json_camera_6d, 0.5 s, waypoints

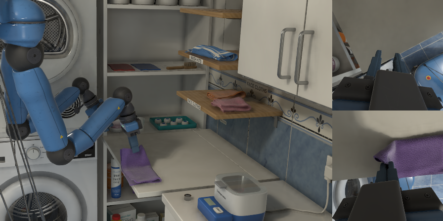R -123 151 1791, 19 92 34, 36 26 -90, 6. L -264 73 2048, 49 81 31, -34 51 -79, 29. Base. Camera 677, 3 -97 -25
{"right": {"position": [-0.123, 0.151, 1.791], "rotation": [0.915, -0.292, 0.279, 0.355, 0.257, -0.899], "gripper": 0.006}, "left": {"position": [-0.264, 0.073, 2.048], "rotation": [0.803, -0.285, -0.523, -0.336, 0.509, -0.793], "gripper": 0.029}, "base": [0.000, 0.000, 0.000]}

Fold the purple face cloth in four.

{"right": {"position": [-0.107, 0.145, 1.747], "rotation": [0.934, -0.269, 0.235, 0.339, 0.459, -0.821], "gripper": 0.007}, "left": {"position": [-0.264, 0.073, 2.048], "rotation": [0.803, -0.285, -0.523, -0.336, 0.509, -0.793], "gripper": 0.029}, "base": [0.000, 0.000, 0.000]}
